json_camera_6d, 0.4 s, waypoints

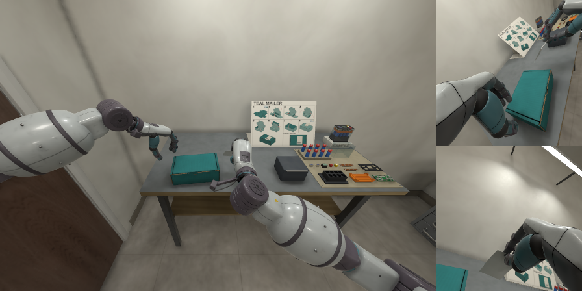R 73 25 626, -5 2 100, 19 -98 3, 0, tips 22 51 152, 31 65 154, 5 68 155. L -234 31 656, 3 80 60, -59 50 -63, 50, tips 21 -23 154, 30 -94 155, 6 -93 154. Base. Head 0 34. Camera 559, 0 -82 -57
{"right": {"position": [0.073, 0.025, 0.626], "rotation": [-0.980, -0.192, -0.048, 0.191, -0.981, 0.032], "gripper": 0.000, "thumb": [0.022, 0.051, 0.152], "index": [0.031, 0.065, 0.154], "middle": [0.005, 0.068, 0.155]}, "left": {"position": [-0.234, 0.031, 0.656], "rotation": [0.803, 0.337, -0.491, -0.595, 0.498, -0.631], "gripper": 0.050, "thumb": [0.021, -0.023, 0.154], "index": [0.030, -0.094, 0.155], "middle": [0.006, -0.093, 0.154]}, "base": [0.000, 0.000, 0.000], "head": [-0.001, 0.601]}

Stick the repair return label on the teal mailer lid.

{"right": {"position": [-0.071, 0.005, 0.659], "rotation": [-0.957, -0.281, -0.076, 0.279, -0.959, 0.041], "gripper": 0.000, "thumb": [0.023, 0.070, 0.144], "index": [0.030, 0.051, 0.148], "middle": [0.006, 0.061, 0.152]}, "left": {"position": [-0.234, 0.031, 0.656], "rotation": [0.803, 0.337, -0.492, -0.595, 0.498, -0.630], "gripper": 0.051, "thumb": [0.021, -0.023, 0.154], "index": [0.030, -0.093, 0.155], "middle": [0.006, -0.094, 0.154]}, "base": [0.000, 0.000, 0.000], "head": [-0.004, 0.601]}
